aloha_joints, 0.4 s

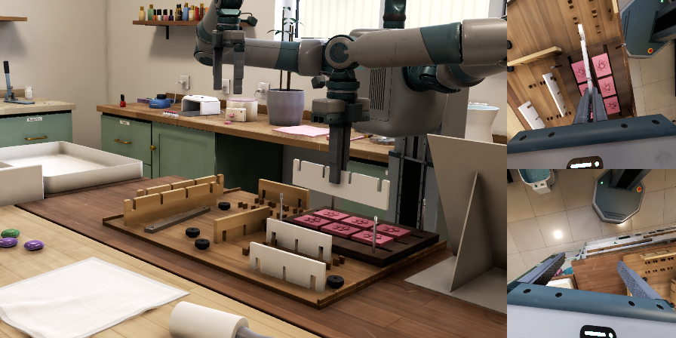R joints 91 46 -60 123 -71 115 -98, 467 -231 274, 0 0 -100, 0 100 0, 128. L joints 116 66 -116 120 -83 84 -28, 496 384 139, 1 1 -100, -98 -19 -1, 5. Torso joints 705. Base. Camera 1249 1432 425, -46 -87 -21, -89 46 3
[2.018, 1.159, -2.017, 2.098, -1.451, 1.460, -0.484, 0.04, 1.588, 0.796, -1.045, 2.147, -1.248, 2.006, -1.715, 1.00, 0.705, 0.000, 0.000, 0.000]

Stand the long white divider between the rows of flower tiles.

[1.976, 1.246, -2.087, 2.133, -1.541, 1.406, -0.385, 0.00, 1.587, 0.795, -1.046, 2.146, -1.249, 2.007, -1.716, 1.00, 0.705, 0.000, 0.000, 0.000]
